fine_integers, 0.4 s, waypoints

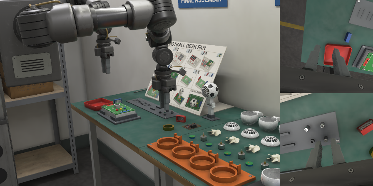R 543 -81 44, 0 1 -100, 15 -99 -1, 21. L 410 280 151, 0 0 -100, 15 -99 0, 29. Base. Camera -32 -1339 469, 34 91 -25, 93 -37 -6
54348,-8141,4419,-31246,-2388,21,2084,41020,28017,15142,-31330,-2309,8,2856,0,0,0

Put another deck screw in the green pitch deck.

54385,-7980,2736,-31344,-2246,20,2084,41000,28026,15147,-31331,-2308,7,2856,1,0,2
